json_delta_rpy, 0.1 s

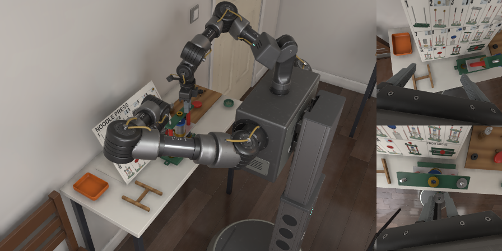R 457 -40 257, 0 0 -100, 29 -96 0, 25. L 486 234 252, 45 -19 -87, -38 -92 0, 110. Base. Camera -260 1092 1322, 40 -64 -66, -85 -53 -1

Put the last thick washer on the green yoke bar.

{"right": {"position": {"x": 3.6, "y": 20.9, "z": -0.7}, "grip": 0.13}}
